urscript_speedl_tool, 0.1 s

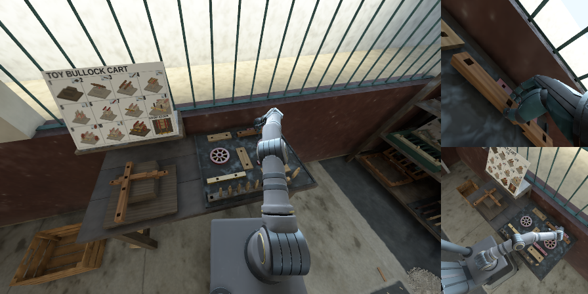R 231 642 691, 0 100 0, -23 0 97, 20, tips 13 24 104, 17 56 105, 3 56 105. Base. Camera 1448, 0 76 65, 100 0 0

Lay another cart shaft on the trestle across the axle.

speedl(in_tool([0.002, 0.003, -0.005, 0.00, 0.00, 0.00]), a=5)
rq_move(241)
set_thumb([0.000, 0.000, 0.000])
set_index([0.000, 0.000, 0.000])
set_middle([0.000, 0.000, 0.000])
set_base([0.000, 0.000, 0.00])
